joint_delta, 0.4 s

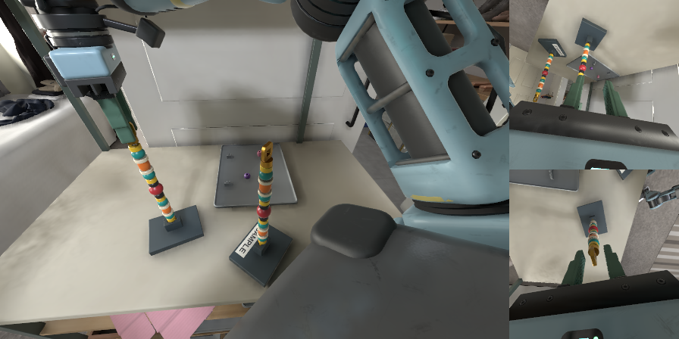R joints 162 13 -120 72 -44 90 156, 538 -91 314, -1 1 -100, -94 34 1, 33. L joints 123 30 -68 68 120 -89 130, 592 107 294, -7 -67 -74, 100 -9 -1, 34. Torso joints 393. Base. Head -43 40. Camera 182 -58 465, 56 -52 -65, -68 -73 0

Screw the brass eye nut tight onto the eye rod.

R457518580494434544194500 L501500501500500499501500 T499 B500500500 E501500
